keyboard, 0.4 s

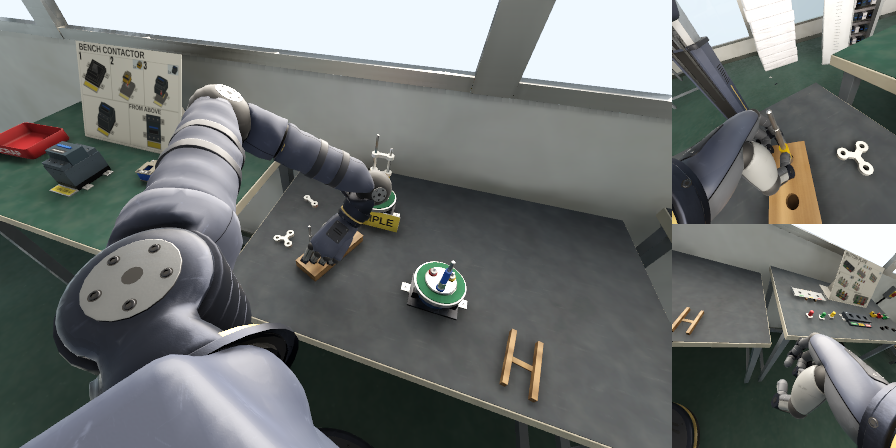R 495 365 -183, -17 97 19, 76 0 65, 11, tips 17 28 106, 18 66 108, 6 43 74, -10 40 66, -21 39 59. L -57 552 419, -36 91 22, 51 0 86, 2, tips 18 -34 106, 19 -58 108, 6 -43 66, -10 -41 58, -21 -40 53. Base. Head 50 47. Camera 606, 0 73 68, 100 0 0

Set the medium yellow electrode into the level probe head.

R> x1 L> d21 r56 s5 q5 x2 thumb 0 2 1 index 0 -1 0 middle 0 -1 -1 ring -1 -2 -2 little 0 -1 -1
